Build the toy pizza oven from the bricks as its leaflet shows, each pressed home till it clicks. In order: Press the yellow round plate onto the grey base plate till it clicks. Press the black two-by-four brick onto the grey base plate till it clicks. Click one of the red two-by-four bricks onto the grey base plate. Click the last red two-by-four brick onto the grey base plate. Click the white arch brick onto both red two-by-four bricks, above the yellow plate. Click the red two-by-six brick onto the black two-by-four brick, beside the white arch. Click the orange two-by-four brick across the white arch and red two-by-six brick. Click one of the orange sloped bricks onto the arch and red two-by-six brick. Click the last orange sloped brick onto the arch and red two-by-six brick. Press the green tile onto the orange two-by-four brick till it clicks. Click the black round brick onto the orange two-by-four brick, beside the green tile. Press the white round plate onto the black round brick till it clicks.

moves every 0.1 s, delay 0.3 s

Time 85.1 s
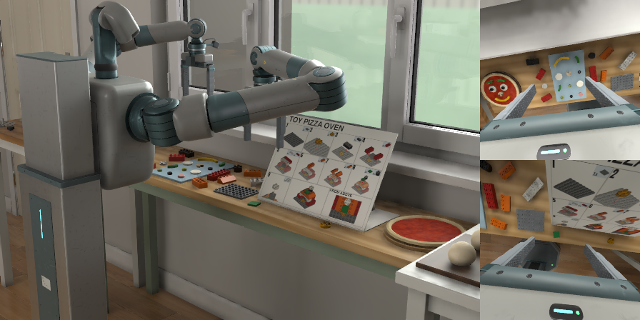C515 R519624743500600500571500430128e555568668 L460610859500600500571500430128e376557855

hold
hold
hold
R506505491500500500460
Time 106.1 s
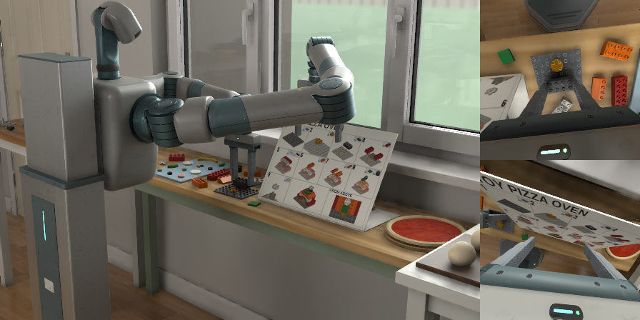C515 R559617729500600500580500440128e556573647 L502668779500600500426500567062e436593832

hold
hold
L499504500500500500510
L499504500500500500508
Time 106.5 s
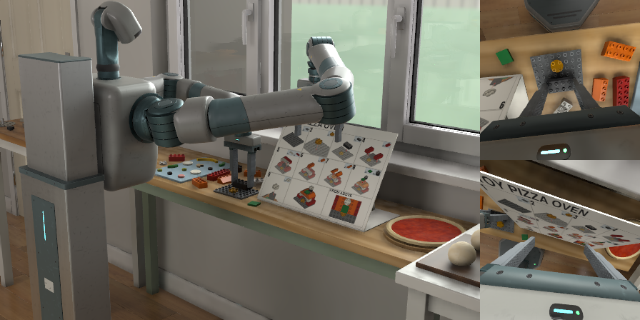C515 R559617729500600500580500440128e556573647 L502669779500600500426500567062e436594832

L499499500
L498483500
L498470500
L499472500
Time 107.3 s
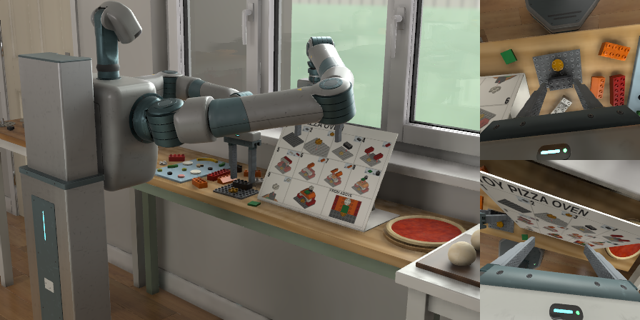C515 R559617729500600500580500440128e556573647 L502664779501600500426501567070e435591832

L499516500
L499517500
L499517500
L499518500
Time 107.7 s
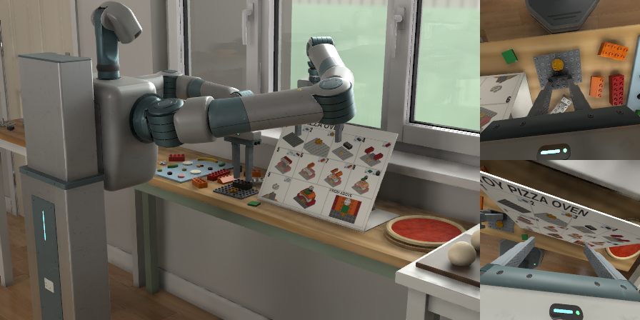C515 R559617729500600500580500440128e556573647 L502665779500600500426500567042e435591832

L498516500
hold
hold
hold
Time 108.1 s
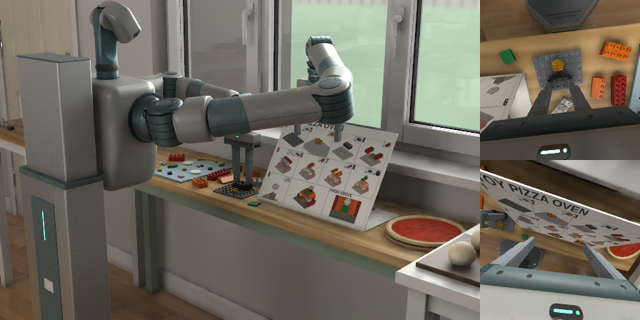C515 R558616729500600500580500440128e557573648 L502667779500600500426500567043e436593832

L497495501
Re500500500 L493476504e495483505
L478467515500499500500
L461464527500497499500
L446476537500496500500
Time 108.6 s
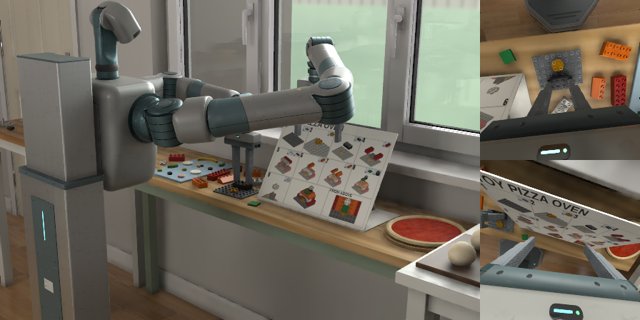C515 R559617729500600500580500440128e557573648 L502667779500600500426500567043e436593832

L440487543500494500535
L439495545500494501500e435497536
L438499545500493501500e433499532
L438500545500493501500e428499530
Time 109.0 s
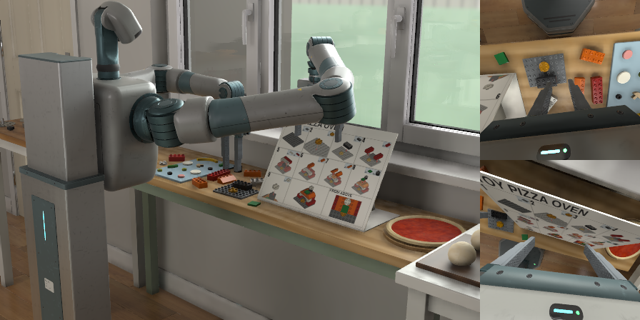C515 R559617729500600500580500440128e557573647 L491657788501600500424500565043e426587839

L437500545500493500500e426500525
L438500545500493500500
L437501545500493501500
L438501545500492501500
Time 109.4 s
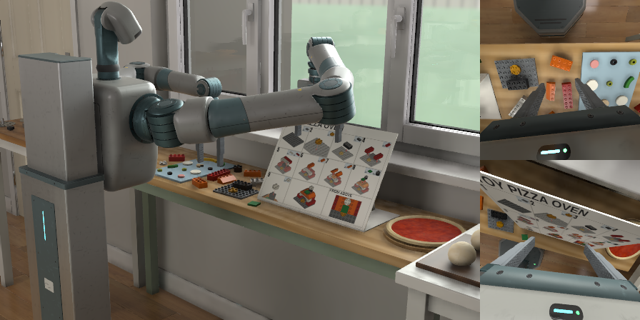C515 R559617729500600500580500440128e556573647 L471657803501600500419500559077e404586850

L438501545500493501500
L438501545500493501500
L438501545500493500500e423502497
L438501545500493500500e422502493
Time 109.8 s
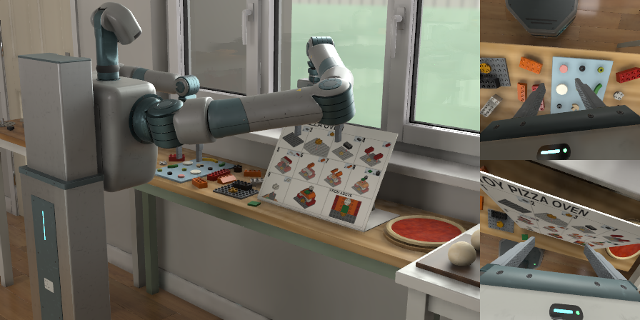C515 R559617729500600500580500440128e556573647 L452657817501600500415501552077e379586857

L438502545500493500500e426501488
L438505545500493501500
L440509543500493501500
L450513536501493501500
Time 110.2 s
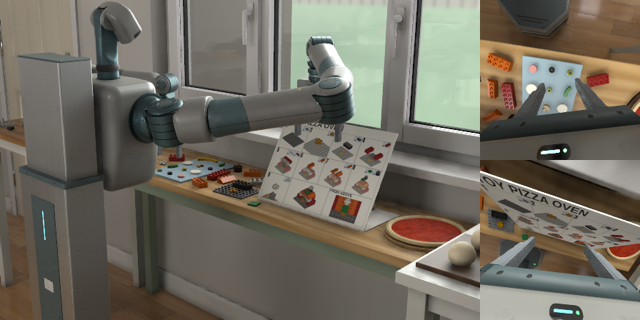C515 R559617729500600500580500440128e556573647 L432657832501600500411501545077e353587857

L462516527501495500500
L477513516
hold
hold
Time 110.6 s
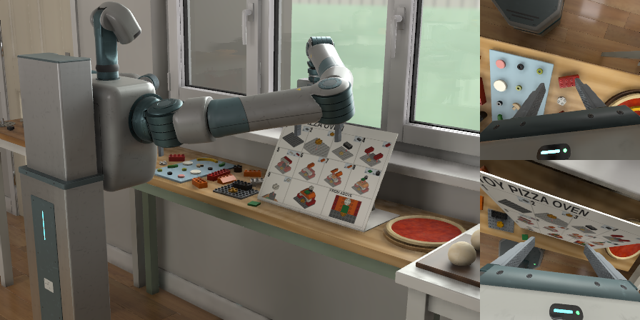C515 R558617729500600500580500440128e556573647 L414661845500600499408501538077e330589852

L499500500
hold
hold
hold
L500499499
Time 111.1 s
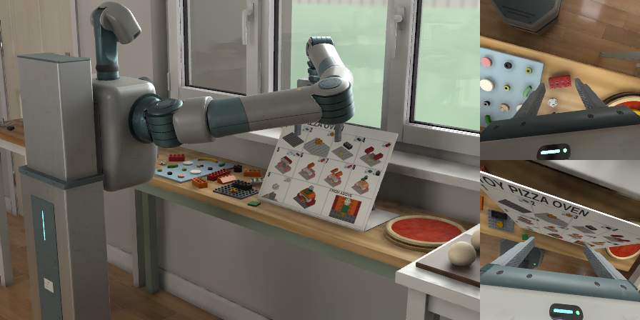C515 R559617729500600500580500440128e556573648 L410664848500600500407500537077e325591849

L501499498
hold
hold
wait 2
L500510501
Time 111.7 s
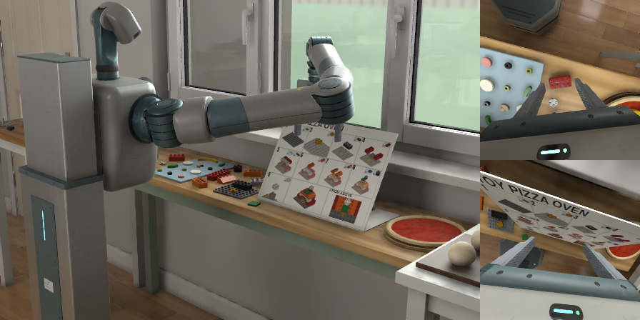C515 R558617729500600500580500440128e556573648 L410664848500600500407500537077e325591849

L501520503500501500500
L501525503
L500522502
L500514500
L499508500
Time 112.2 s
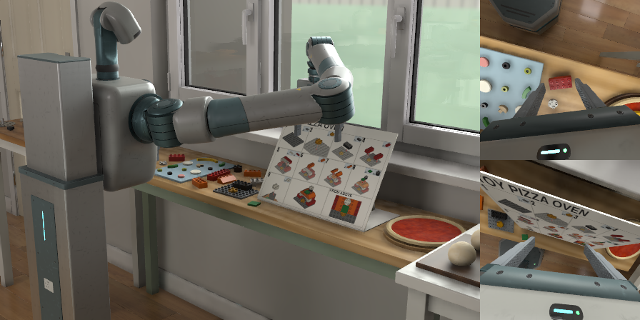C515 R558617729500600500580500440128e556573648 L410667849500600500407500537077e325592850

hold
hold
hold
L500499499500500500473
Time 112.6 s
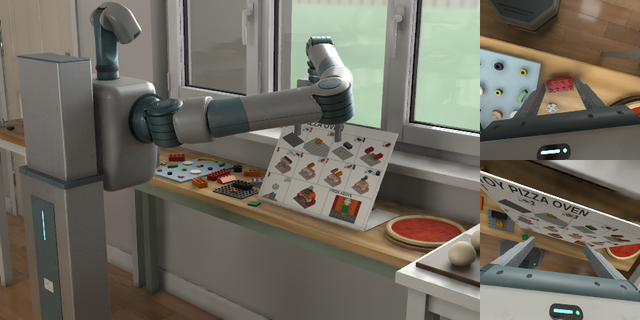C515 R558617729500600500580500440128e556573648 L411672849500600500407500538077e326594850

hold
hold
hold
hold
hold
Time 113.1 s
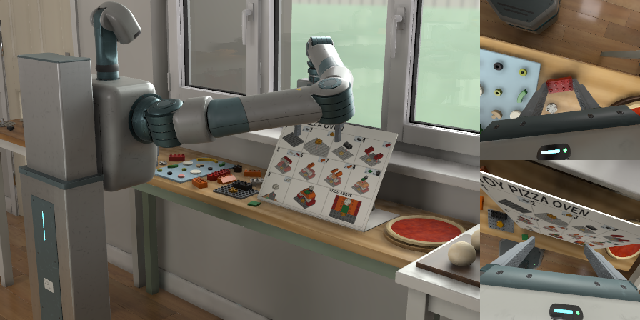C515 R558617729500600500580500440128e556573648 L411672849500600500407500538063e326594850

L500486499
L504475496e506488503
L518468484
L534471471500499501500
L548478460500495501500
L555485455500489501500
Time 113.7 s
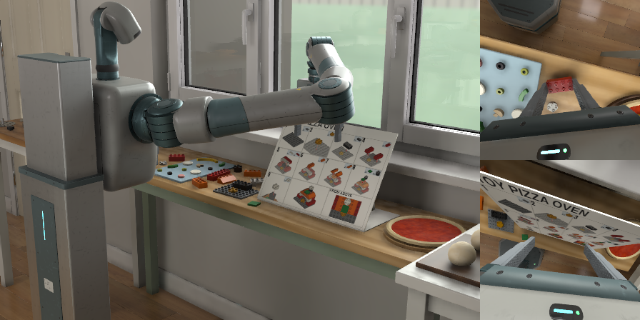C515 R558617729500600500580500440128e556573648 L411669849500600500407500538062e326593850

L558490453500481500500
L558494452500475499500e574497512
Re500498501 L558495452500471499500e577496507
L558496452499469499500e577494503
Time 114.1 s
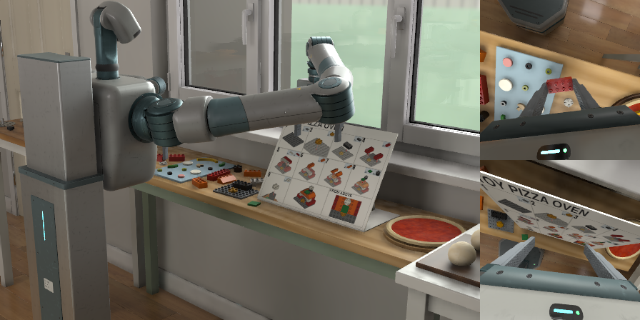C515 R559617729500600500580500440128e556573647 L424662839499600500406499534062e341589855

L558496452499468499500e579496498
L558496452499468500500
L558495452500468500500
L558496453500468500500
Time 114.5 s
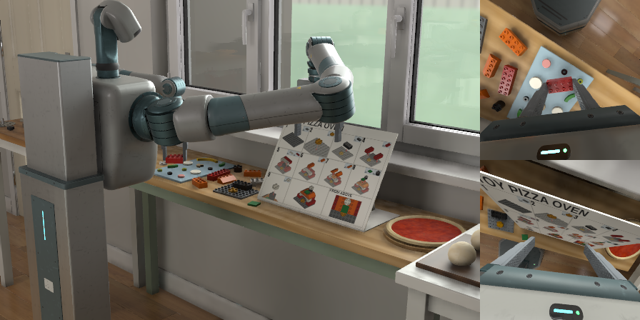C515 R558617729500600500580500440128e556572647 L443660824500600500400500505062e365588858

L558497453500468499500
L557498453500468499500
L557500452500468499500
L555503454500469499500e567500469
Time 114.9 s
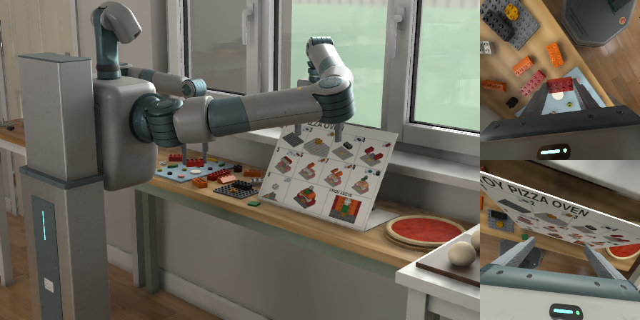C515 R559617729500600500580500440128e556572647 L462659808499600500405499470062e391587855

L547509461500473499500e556504471
L536513471500478499500
L521511482500486499500
L509507492
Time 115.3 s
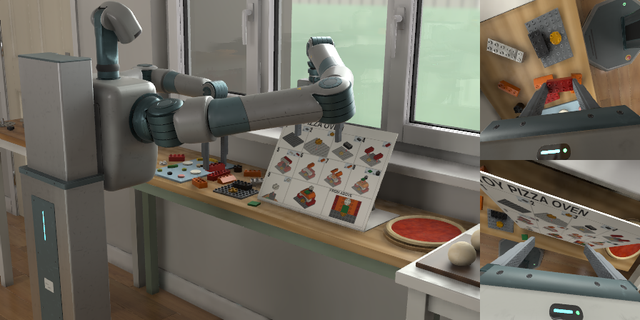C515 R559617729500600500580500440128e556572647 L480659793499600500421499438062e414587846

hold
hold
hold
hold
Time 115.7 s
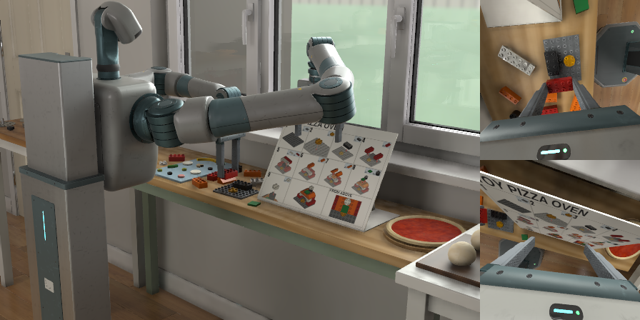C515 R559617729500600500580500440128e556572647 L490663786499600500435500424062e425589840

hold
hold
L498499501
hold
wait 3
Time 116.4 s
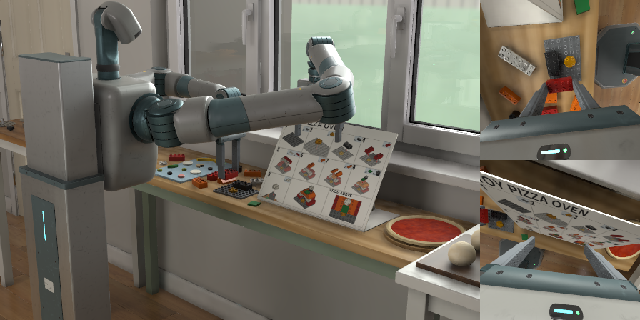C515 R559617729500600500580500440128e556572647 L490663786500600500435500424062e425589840

L498500498500501500500
L498502496500502499500
L498507496
L499512498
L499514499
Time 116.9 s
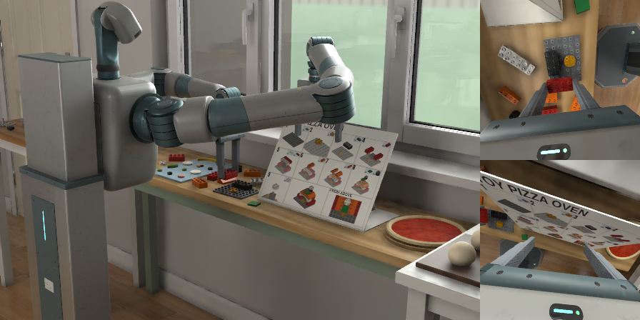C515 R559617729500600500580500440128e556572647 L490663786500600500435500424062e425589840

L500513499
L500509499
L500506499
L500505499
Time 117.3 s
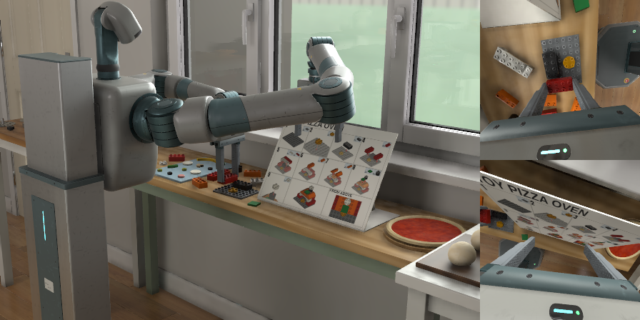C515 R559617729500600500580500440128e556572647 L490667785500600500434500425062e425591840

L499505500
L499505500
L498504500
L498503500
